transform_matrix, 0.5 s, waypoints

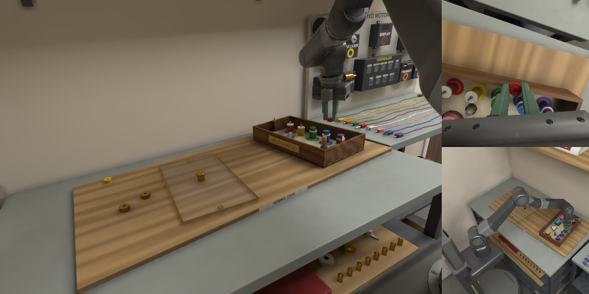R 662 -366 102, 5 -13 -99, -92 -39 0, 20. Base. Camera 27 353 381, 85 -37 -38, -44 -90 -9
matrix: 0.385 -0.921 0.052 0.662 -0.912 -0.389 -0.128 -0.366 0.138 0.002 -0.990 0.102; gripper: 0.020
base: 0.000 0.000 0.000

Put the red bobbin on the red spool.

matrix: 0.523 -0.849 0.072 0.782 -0.841 -0.528 -0.114 -0.308 0.135 -0.001 -0.991 0.104; gripper: 0.013
